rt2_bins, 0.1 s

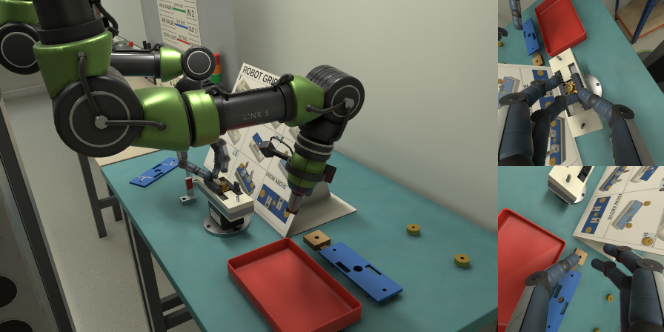R 408 -130 131, 10 54 -84, 67 59 46, 26, tips 0 -11 146, 12 41 147, -12 22 146. L 286 62 125, 12 -59 -79, -89 29 -36, 12, tips 0 4 143, 12 -40 147, -12 -11 147. Base. Camera 88 -821 584, 28 85 -45, 93 -35 -7

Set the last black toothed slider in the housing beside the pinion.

0 128 128 128 128 128 128 203 128 128 128 128 128 128 128 128 128 128 128 127 128 125 128 255 128 128 128 128 128 128 128 128 128 128 128 128
